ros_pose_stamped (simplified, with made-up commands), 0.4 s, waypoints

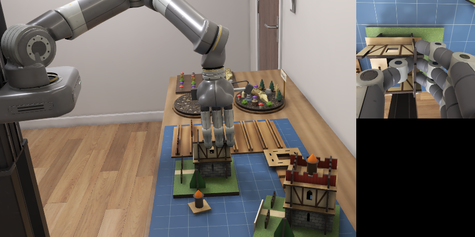R 557 -163 141, 2 -8 -100, -19 -98 8, 0, tips 0 -13 176, 30 8 178, 0 9 178, -30 10 178. Base. Camera 357 -1173 624, 8 92 -37, 99 -12 -8
pose: {position: {x: 0.5574, y: -0.1625, z: 0.1407}, orientation: {x: 0.995, y: -0.095, z: 0.015, w: 0.039}}
gripper: {position: 0.0000}
thumb: {thumb_x: 0.0000, thumb_y: -0.0126, thumb_z: 0.1756}
index: {index_x: 0.0303, index_y: 0.0078, index_z: 0.1779}
middle: {middle_x: 0.0000, middle_y: 0.0087, middle_z: 0.1780}
ring: {ring_x: -0.0303, ring_y: 0.0098, ring_z: 0.1777}
base: {forward: 0.0000, left: 0.0000, turn_left: 0.000}

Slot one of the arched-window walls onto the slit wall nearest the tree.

pose: {position: {x: 0.5576, y: -0.1626, z: 0.1491}, orientation: {x: 0.995, y: -0.091, z: 0.015, w: 0.039}}
gripper: {position: 0.0044}
thumb: {thumb_x: 0.0000, thumb_y: -0.0168, thumb_z: 0.1758}
index: {index_x: 0.0303, index_y: 0.0116, index_z: 0.1781}
middle: {middle_x: 0.0000, middle_y: 0.0125, middle_z: 0.1782}
ring: {ring_x: -0.0303, ring_y: 0.0135, ring_z: 0.1779}
